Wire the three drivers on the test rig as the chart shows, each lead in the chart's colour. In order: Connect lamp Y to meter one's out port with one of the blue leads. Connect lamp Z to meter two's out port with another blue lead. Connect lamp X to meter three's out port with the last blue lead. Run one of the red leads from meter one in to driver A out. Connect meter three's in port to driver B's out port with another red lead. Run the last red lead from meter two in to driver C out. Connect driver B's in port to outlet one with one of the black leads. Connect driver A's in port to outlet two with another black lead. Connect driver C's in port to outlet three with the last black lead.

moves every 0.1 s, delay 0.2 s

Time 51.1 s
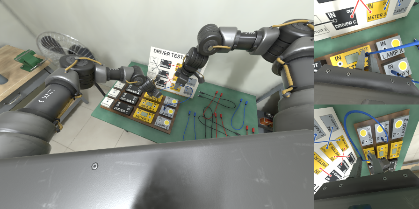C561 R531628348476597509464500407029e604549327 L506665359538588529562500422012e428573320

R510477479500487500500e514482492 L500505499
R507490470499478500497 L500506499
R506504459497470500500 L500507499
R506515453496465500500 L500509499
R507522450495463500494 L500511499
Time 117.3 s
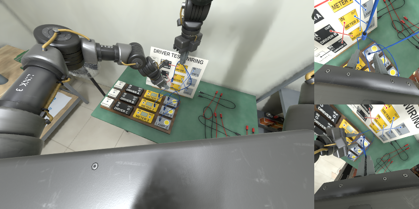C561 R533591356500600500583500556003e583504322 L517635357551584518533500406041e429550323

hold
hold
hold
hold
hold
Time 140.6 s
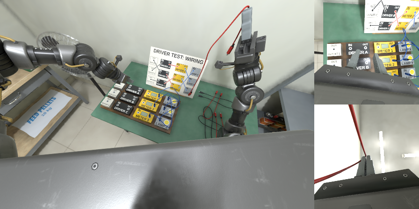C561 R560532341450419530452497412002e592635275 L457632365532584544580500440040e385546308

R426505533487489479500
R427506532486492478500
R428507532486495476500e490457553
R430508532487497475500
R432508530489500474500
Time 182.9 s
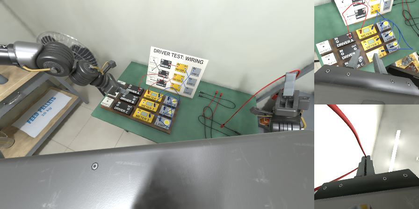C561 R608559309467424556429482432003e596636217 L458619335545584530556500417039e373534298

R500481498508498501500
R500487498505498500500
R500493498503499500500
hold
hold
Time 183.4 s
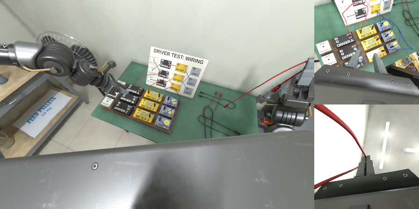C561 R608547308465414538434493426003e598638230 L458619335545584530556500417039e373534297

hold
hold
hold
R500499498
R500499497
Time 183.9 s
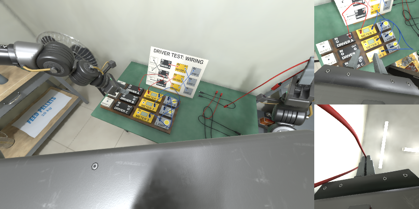C561 R607546308465414537434494425003e598638231 L458619335545584530556500417039e373534297

hold
hold
R501500499
hold
hold
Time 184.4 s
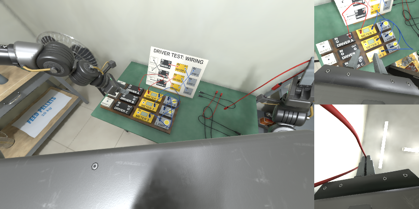C561 R607546307465414537434494425003e598638231 L458619335545584530556500417039e373534298

hold
hold
hold
hold
hold
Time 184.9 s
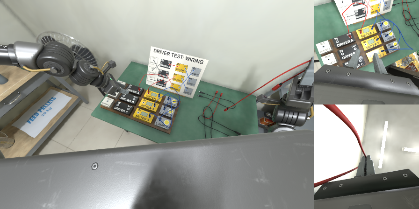C561 R608546307465414537434494425003e598638231 L458619335545584530556500417039e373534297

hold
hold
hold
hold
R498498500501499500500
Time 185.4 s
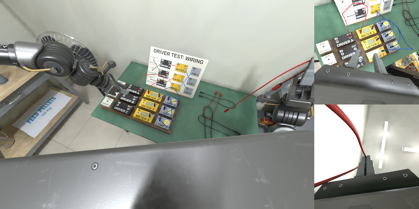C561 R608546307465414537434494425003e598638231 L458619335545584530556500417039e373534297

R496495500502498500500
R492490501503495499500
R488486502503493498500
R482483503503490497500
R477481504503487497500
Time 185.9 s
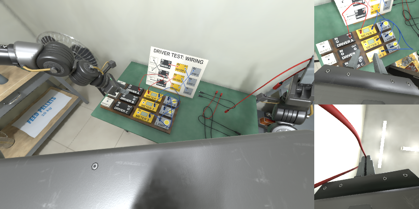C561 R606544307464413534436496423003e599638233 L458619335545584530556500417039e373534298

R469480505503484495500
R463479507502481493500e512493537
R455479509500478491500e515490541
R449480511497477490500
R442482513495476488500
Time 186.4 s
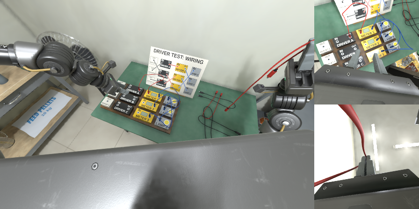C561 R595536309453415521454504411003e604636247 L458619335545584530556500417039e373534298

R438484514493476485500
R434489516490477483500
R433494518487480481500
R432499519485483479500
R433502518485487477500e506463553
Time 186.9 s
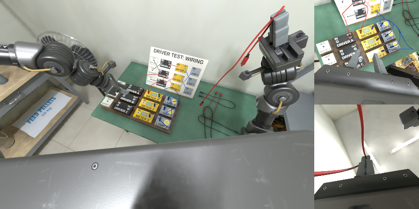C561 R563526316429429501499500400003e613626272 L458619335545584530556500417039e373534298

R434504518486491477500
R436505519487495476500
R437506520489499476500
R440506519491503476500
R443506518494506476500
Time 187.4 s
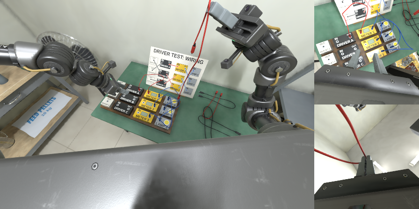C561 R529527326408460496516473405003e614608299 L458619335545584530556500417039e373534298

R445506519497509476500
R447506519501511477500
R449505519504513478500
R453504518506515479500
R458504516507515480500
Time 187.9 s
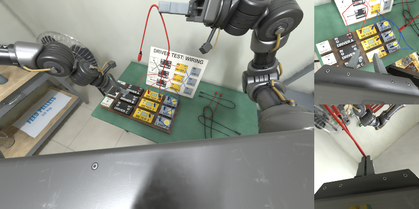C561 R500530335400499508493463407003e604581322 L458619335545584530556500417039e373534297

R462503514508514482500e465439518
R467502512509512484500e473438510 Le500500500
R473501511509511487500e478440504
R477500509508510489500e479448501
R482500507507508491500e481459499
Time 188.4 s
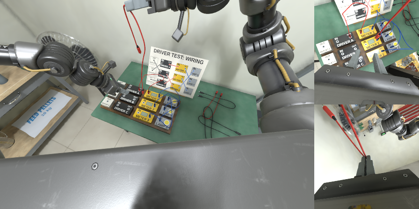C561 R479532343410528532462482409003e587551333 L458619335545584530556500417039e373534297

R486499506507507493500e482466498
R491501504505505495500e488478498
R495500502503503497500e493485498
Re497491498
R500499500
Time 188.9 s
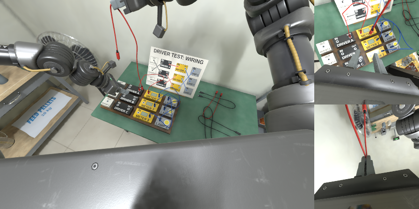C561 R470533348420536548449499414003e578531333 L458619335545584530556500417039e373534298

hold
hold
hold
hold
hold
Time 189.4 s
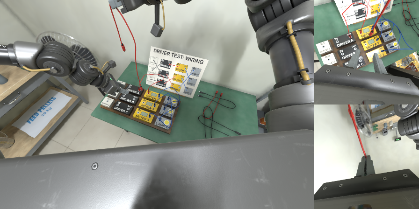C561 R469532348421537549448501415003e577529333 L458619335545584530556500417039e373534297

R502499498
hold
R501499498
hold
hold
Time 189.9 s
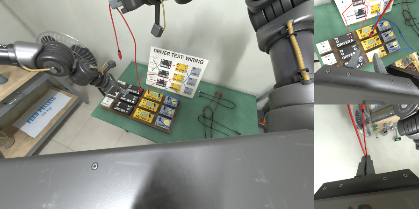C561 R469532348421537549448500415003e578528333 L458619335545584530556500417039e373534297

hold
hold
hold
hold
hold
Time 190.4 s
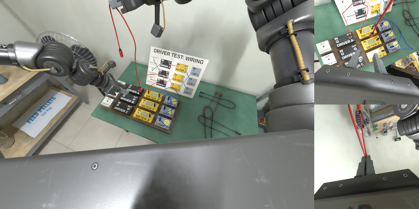C561 R469532348421537549448501415003e578528333 L458619335545584530556500417039e373534297

hold
hold
hold
hold
hold
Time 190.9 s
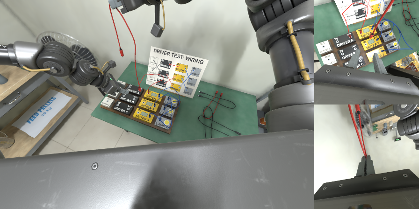C561 R469532348421537549448501415003e578528333 L458619335545584530556500417039e373534297

hold
hold
hold
hold
hold
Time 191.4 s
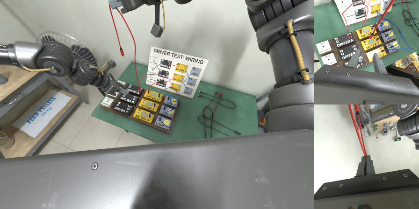C561 R469532348421537549448500415003e577528333 L458619335545584530556500417039e373534297

L503502500500499500500
L507506500500497500500
L513511501500495500500
L517515502500493500500
L520518503501491500500
L519518503501491500500
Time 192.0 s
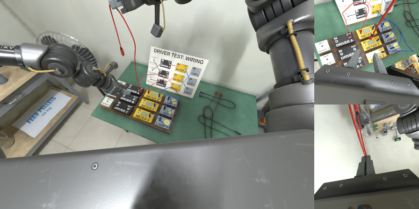C561 R469532348421537549448501415003e578528333 L461621336544584531559500419039e376536300

L515514502500493499500
L509508501500496499500
L505503500
hold
hold
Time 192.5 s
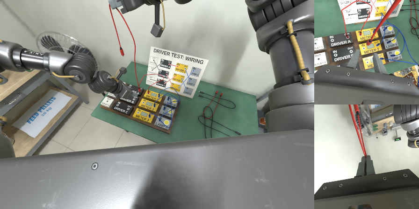C561 R469532348421537549448500415003e577528332 L468629337540584537568499427039e384542307

hold
hold
L500500499
hold
L499500498
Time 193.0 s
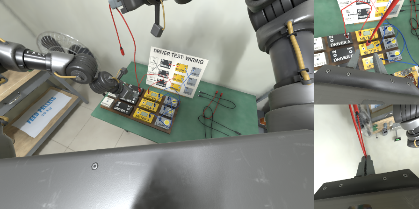C561 R469532348421537549448501415003e577528333 L469629337540584537568499427039e385542308

hold
hold
hold
hold
hold
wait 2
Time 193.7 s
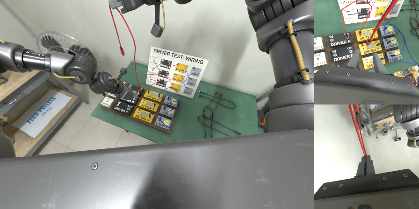C561 R469532348421537549448500415003e578528333 L469629337540584537568499427039e385542307

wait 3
L502500500
L503501501500499501500
L504501502
L505501503500499501495
L508501506
L510501508501500500491
L511501509e511497506
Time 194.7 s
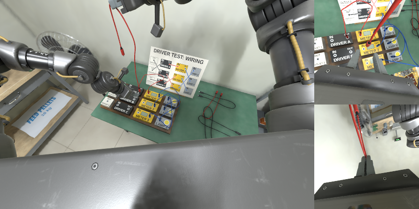C561 R469532348421537549448501415003e577528333 L470630338539584537569500428039e387542309

L511501509e513497507
L509500508500500500500e509500505
L507500505e507502504
hold
hold
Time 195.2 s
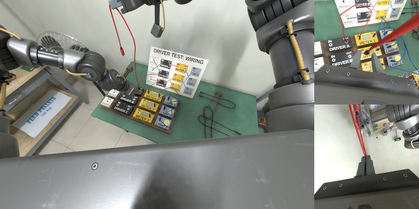C561 R469532348421537549448500415003e577528333 L475630343539584538569500428030e392542312

hold
L500500499500500500470
hold
hold
hold
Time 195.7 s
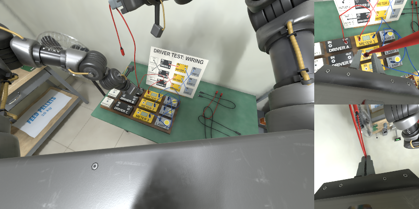C561 R469532348421537549448500415003e578528333 L475631343539584538569500428026e393542312

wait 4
L501499499
hold
L502498499
hold
hold
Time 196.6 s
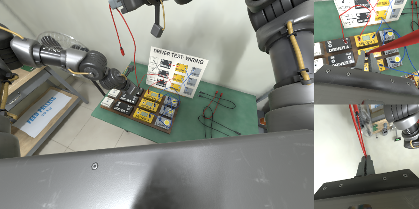C561 R469532348421537549448500415003e577528333 L476631343539584538569500428012e393542312

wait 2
R501507498499500499500 L499505496500501500500
R502517498498499497500 L498511493500503500500
R503532499496498494500 L495522487501506499500
R503544499495498491500 L493529483501508498500
R503553498493498490500e502513502 L491535478501509498500
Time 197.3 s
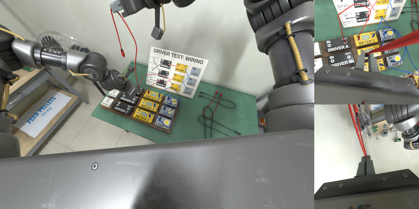C561 R469536347421539548448500414003e577530333 L475632342540584537568500427012e392544312

R504555498492499490500e504509501 L490534476501509498500
R506556498492499490500e502513502 L489530472502509498500
R507556497492500490500e496519503 L489526471502508498500
R507555497492500489500e492520503 L491523477501506499500
R506556497492501488500e491517502 L494522484500504499500
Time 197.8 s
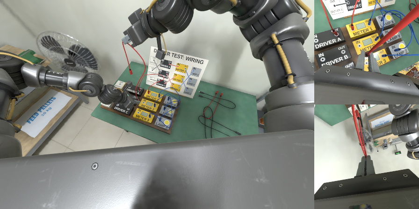C561 R471562347428557540451498413003e578537334 L471649332547582532556500417012e383560306

R507554498494501487500e489507502 L498519493500502500500e499514496
R508551499495502487500e488500501 L500519497e501512498
R507537499497502490500e489498501 L501513500e502508499
R506526498498502493500 L500510499e502508499
R503511498499501496500 L501503499e500502500
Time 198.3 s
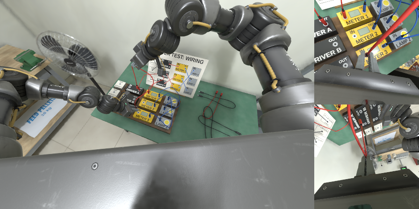C561 R474589346442574533449498414003e574543335 L468659325550581530551500414012e379569301

hold
hold
R501499499
hold
hold
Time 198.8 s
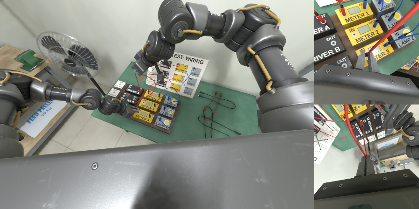C561 R475596346448579532448500415003e571544335 L468662325550581530551500414012e379571301

L500500500
R501500500 L500500501
hold
hold
hold
L501504498
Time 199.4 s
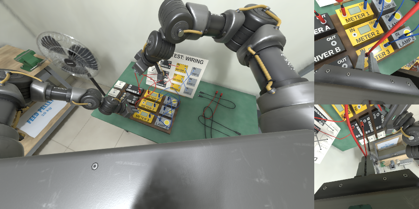C561 R475596346448579532448500415003e571544335 L468662325550581529551500414012e379571301

L501508498
L501510498
L501508499
L501507499
L501506500
L501506500
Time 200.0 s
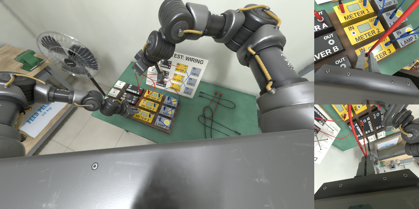C561 R476596346448579532448500415003e571544336 L468665325550581529551500414012e380574301

L500506499
L500508499
L501510498
L501511498
L501513499
